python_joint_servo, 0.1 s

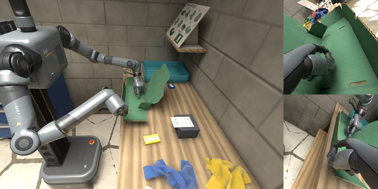R joints 9 38 -18 117 67 -81 -42, 470 -156 51, 1 0 -100, 19 98 0, 0, tips 35 78 94, 30 110 121, 6 40 65, -13 38 59. L joints 28 39 -30 89 76 -66 -46, 580 152 8, 0 -6 -100, -30 95 -6, 0, tips 36 -77 94, 30 -110 121, 6 -40 65, -13 -38 59. Torso joints 681. Base. Camera 532 -743 662, 8 80 -59, 100 -6 5
right.servo_j([0.165, 0.664, -0.311, 2.051, 1.168, -1.421, -0.737])
right.gripper.move(0.000)
right.move_thumb(0.035, 0.078, 0.094)
right.move_index(0.030, 0.110, 0.121)
right.move_middle(0.006, 0.040, 0.065)
right.move_ring(-0.013, 0.038, 0.059)
left.servo_j([0.489, 0.676, -0.524, 1.557, 1.323, -1.152, -0.809])
left.gripper.move(0.000)
left.move_thumb(0.036, -0.077, 0.094)
left.move_index(0.030, -0.110, 0.121)
left.move_middle(0.006, -0.040, 0.065)
left.move_ring(-0.013, -0.038, 0.059)
torso.move(0.681)
base.move(0.000, 0.000, 0.000)

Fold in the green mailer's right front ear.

right.servo_j([0.250, 0.639, -0.334, 1.950, 1.176, -1.419, -0.753])
right.move_index(0.029, 0.110, 0.120)
left.servo_j([0.501, 0.670, -0.556, 1.538, 1.289, -1.161, -0.797])
left.move_index(0.028, -0.097, 0.124)
